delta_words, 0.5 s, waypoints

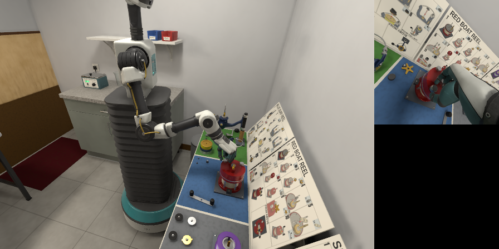R 201 574 650, 0 100 -1, 93 0 -36, 14, tips 15 26 124, 15 67 125, 6 43 70, -10 41 62, -22 39 56. Base. Camera 712, 1 51 86, 100 -2 0

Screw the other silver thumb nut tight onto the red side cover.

R left 1 tipaway 1 ccw 59 tipleft 1 close 1t500500500i500500500m500500503r500500504l500499504
